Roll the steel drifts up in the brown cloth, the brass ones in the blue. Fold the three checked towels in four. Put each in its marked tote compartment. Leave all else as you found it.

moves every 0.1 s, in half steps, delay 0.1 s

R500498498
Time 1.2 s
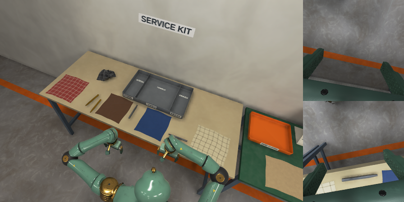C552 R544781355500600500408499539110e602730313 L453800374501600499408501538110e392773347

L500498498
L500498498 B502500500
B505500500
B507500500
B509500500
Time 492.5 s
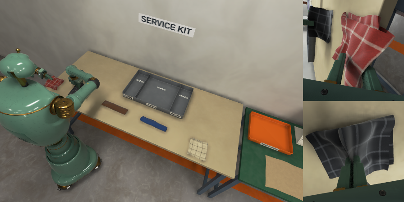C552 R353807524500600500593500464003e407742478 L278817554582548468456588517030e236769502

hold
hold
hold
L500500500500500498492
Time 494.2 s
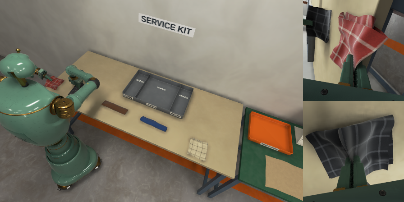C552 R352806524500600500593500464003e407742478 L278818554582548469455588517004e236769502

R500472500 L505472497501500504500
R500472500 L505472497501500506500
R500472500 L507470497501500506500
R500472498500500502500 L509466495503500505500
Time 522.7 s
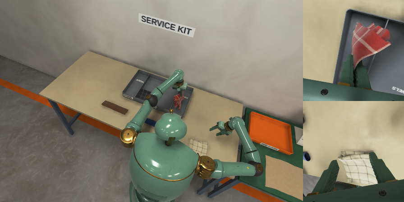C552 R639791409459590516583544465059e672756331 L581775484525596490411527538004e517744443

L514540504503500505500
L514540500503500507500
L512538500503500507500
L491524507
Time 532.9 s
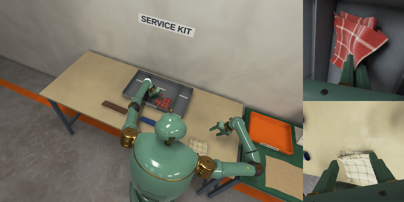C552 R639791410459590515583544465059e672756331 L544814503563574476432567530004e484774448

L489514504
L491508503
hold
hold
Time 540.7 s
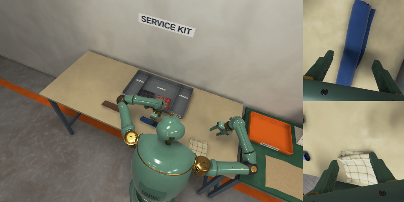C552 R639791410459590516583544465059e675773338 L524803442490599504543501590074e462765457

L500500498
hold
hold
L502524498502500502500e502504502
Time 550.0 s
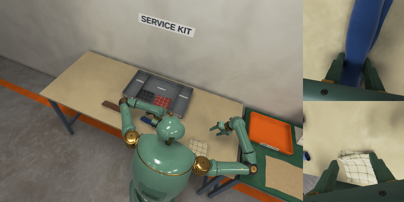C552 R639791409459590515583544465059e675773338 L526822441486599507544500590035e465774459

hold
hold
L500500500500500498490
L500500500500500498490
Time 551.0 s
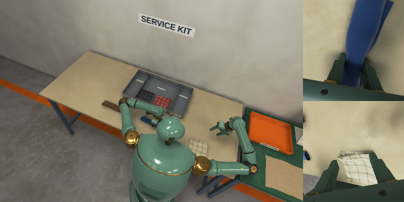C552 R639791409459590515583544465059e675773338 L526822441486599506544500590030e465775459

L500480498
L498478498
hold
L500490500
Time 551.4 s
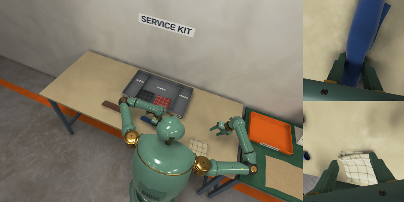C552 R639791409459590515583544465059e675773338 L526819441486599506544500590030e465772459

hold
hold
hold
L505494497500508500500
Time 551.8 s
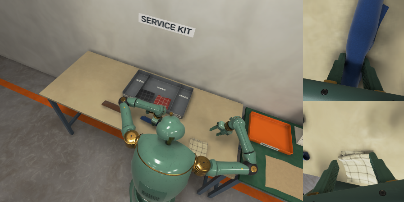C552 R639791409459590515583544465059e675773338 L526818441486599506544500590030e465771459

L511492494500516500500
L513490492502520500500
L513488494502520500500
L513488494500520500500
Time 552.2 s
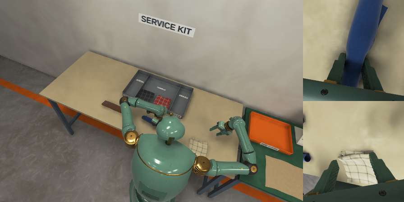C552 R639791410459590515583544465059e675773338 L528817440487599508552500585030e467771459

L515490494498520500500e516492502
L517492493500520500500
L519492493500522500500
L522494491500524500500
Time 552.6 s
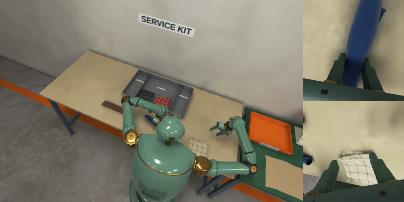C552 R639791410459590515583544465059e675773338 L531815439488599510565500576030e471770460

L522494491500524500500
L522494491500524500500
L521494493500524500500e520492501
L521494493500524500500e520492501
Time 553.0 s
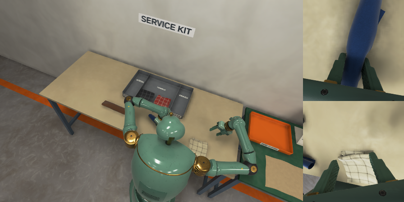C552 R639791410459590515583544465059e675773338 L536815437490599512577500563030e476770461

L522494491500524500500e520502503
L522494491500524500500e524504502
L522494491500524498500e522506501
L522494491500524498500e520506501
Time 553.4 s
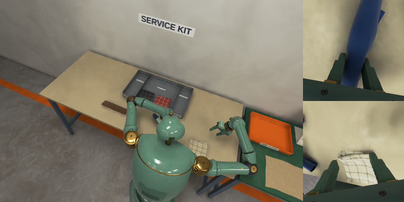C552 R639791410459590515583544465059e675773338 L541814436492599513588501548030e481770461

L521494493500524500500e520498499
L521494493500524500500e518492499
L520494491502524500500e518498501
L520494491500526500500e520504499
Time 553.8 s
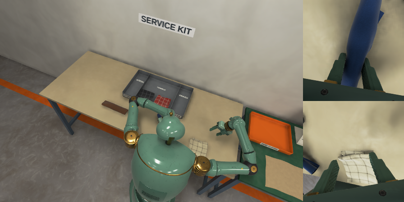C552 R639791409459590515583544465059e675773338 L545813435495599514595500531030e485770461

L519494493500526500500
L517494493500524500500
L517496493500524500500
L519496495500524500500e516502499
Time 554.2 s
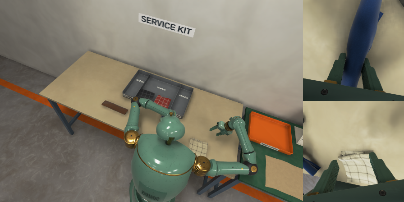C552 R639791409459590515583544465059e675773338 L550813433498599515599500512030e489772461

L519494493500524500500e516494499
L517494493500524500500e514498498
L517494493500524500500
L517494493500524500500
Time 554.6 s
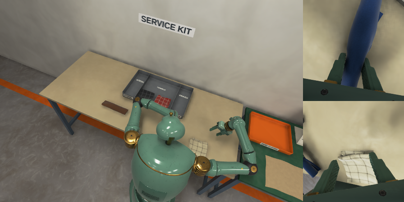C552 R639791409459590515583544465059e675773338 L554813432501599515600500494030e493772461

L517494493502524500500
L517494493502524498500
L519494495500524498500e512500498
L519496495500526500500e512500498
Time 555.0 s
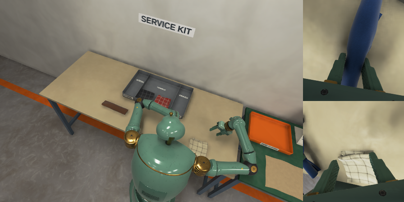C552 R639791409459590515583544465059e675773338 L558812430504599515597500476030e496775460

L515496492500524500500e514506498
L509494493500514500500e508506499
Le504500499
hold
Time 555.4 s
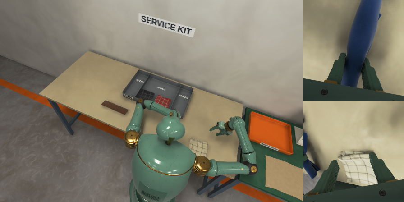C552 R639791410459590515583544465059e675773338 L561812430506599514592500461030e499776460

hold
hold
R502508472512502504503
R504518446521506509500
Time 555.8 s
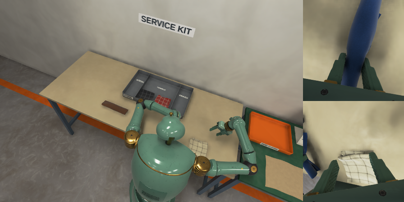C552 R639791409458590516583545465059e675773338 L561812430506599514592500461030e499776460

R507522432525508510500
R504520434527510510500
R504520436525510510500
R504520436525508510500e433484376
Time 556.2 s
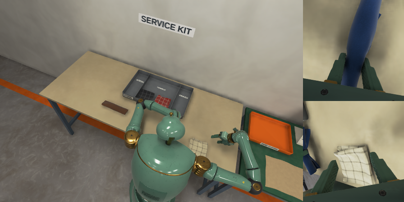C552 R640796395454582535577556470062e669771310 L561812430506599514592500461030e499776460

R498524447521508509503e438498405
R490528458517510509500
R486530463515512506500
R484530463515512506500
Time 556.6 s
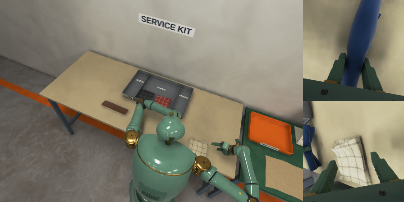C552 R639802385453572550571565474065e656769288 L561812430506599514592500461030e499776460

R484528461515510506500
R487526466514510504500e439534450
R491516478508506503500
hold
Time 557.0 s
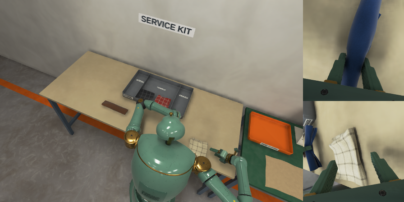C552 R636808378455564562567570476065e642774276 L561812429506599514592500461030e499776460

R498500500500500500500 L500498500
hold
R500498498
L500492500
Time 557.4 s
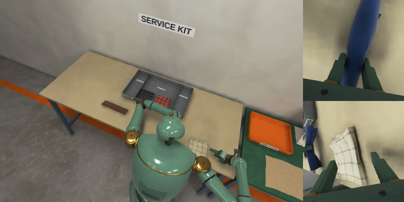C552 R636808377454564562566571476065e640775274 L561812430506599514592500461030e499776460

L504476501
L508460501
L510452502
L510452504
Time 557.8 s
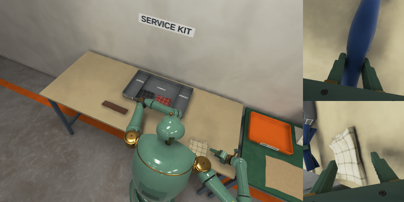C552 R636808377454564562566571476065e640775274 L563806430506599514592500461030e500772459

L513464518
L519476535e498478498
L522480542e500484498
L523480544e504494499
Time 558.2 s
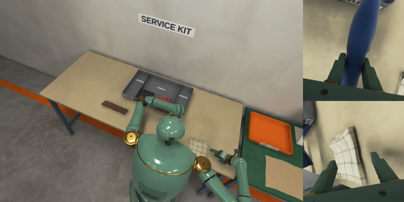C552 R636808377454564562566571476065e640775274 L566800435506599513592500461030e500765459

L525486557
L530494567504500499500
L531498574
L531498574e515510496
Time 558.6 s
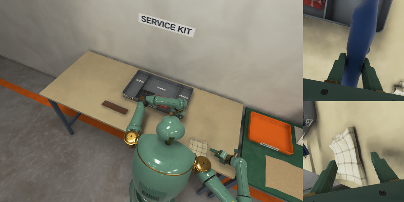C552 R636808377454564562566571476065e640775274 L573798448506599514592500461030e502766458

L531496574e519508495
L531496574504500499500
L531498574
L531496574
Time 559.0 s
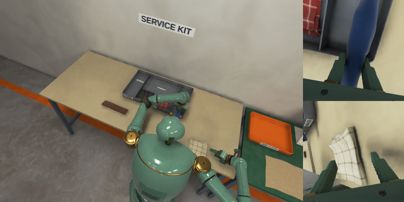C552 R636808377454564562566571476065e640775274 L580798465506599515592500461030e507769457

L531496574504500499500
L531496574
L533496574505500497500
L531496570
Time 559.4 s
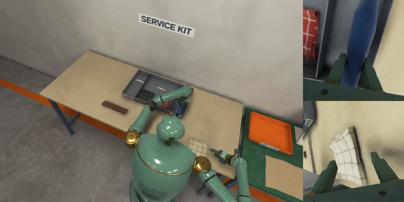C552 R636808377454564562566571476065e640775274 L587798482507599515592500461030e517771454

L522504552504500499500
L514508537
L512510528
L512512524
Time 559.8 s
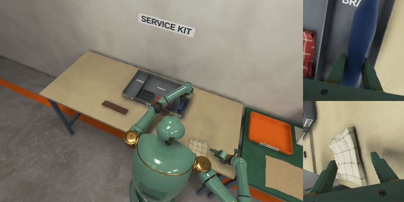C552 R636808377454564562566571476065e640775274 L591800493507598516592500461030e528769448

L508518515
L503524507500500500500
L500528502
L500530500
